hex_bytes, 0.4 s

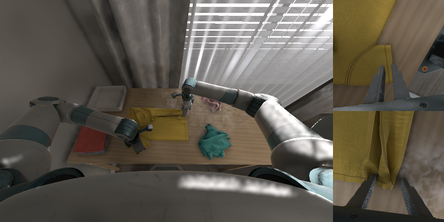R 127 696 440, 1 100 0, 0 0 100, 59. L -152 663 173, 0 100 0, 55 0 -83, 16. Base. Head 0 57. Camera 1471, 0 84 54, 100 0 0

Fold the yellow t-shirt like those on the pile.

7F88E58048008008008B2800800800800800800E02800800800800800
